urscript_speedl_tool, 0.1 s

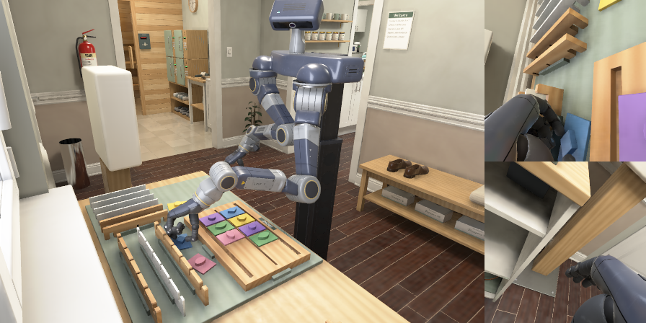R -38 662 1454, 0 100 0, -94 0 -33, 96, tips 15 -12 123, 21 106 124, 4 106 125, -13 107 122, -28 104 102. L -179 568 775, -10 91 -40, 97 0 -24, 14, tips 17 -26 107, 17 -66 108, 7 -43 74, -10 -40 66, -22 -39 60. Base. Camera 1448, 0 37 93, 100 -1 0

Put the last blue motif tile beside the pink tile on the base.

speedl(in_tool([0.000, 0.000, 0.000, 0.00, 0.00, 0.00]), a=5) # right
rq_move(0) # right
set_thumb([0.000, 0.000, 0.000]) # right
set_index([0.000, 0.000, 0.000]) # right
set_middle([0.000, 0.000, 0.000]) # right
set_ring([0.000, 0.000, 0.000]) # right
set_little([0.000, 0.000, 0.000]) # right
speedl(in_tool([0.000, 0.000, 0.000, 0.00, 0.00, 0.00]), a=5) # left
rq_move(228) # left
set_thumb([-0.001, -0.020, 0.001]) # left
set_index([0.002, 0.013, 0.000]) # left
set_middle([0.000, 0.000, 0.000]) # left
set_ring([0.000, 0.000, 0.000]) # left
set_little([0.000, 0.000, 0.000]) # left
set_base([0.000, 0.000, 0.00])
